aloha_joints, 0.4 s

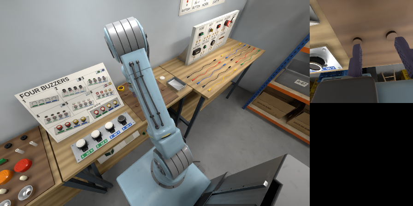R joints 4 34 -15 113 4 42 -40, 506 -125 877, -1 1 -100, 0 -100 -1, 51. Torso joints 484. Base. Camera -2 135 1466, 49 -41 -77, -65 -76 0
[0.075, 0.587, -0.266, 1.972, 0.067, 0.730, -0.701, 0.71, 0.484, 0.000, 0.000, 0.000]

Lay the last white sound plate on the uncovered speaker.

[0.285, 0.718, -0.260, 1.719, 0.022, 0.871, -0.900, 0.71, 0.484, 0.000, 0.000, 0.000]
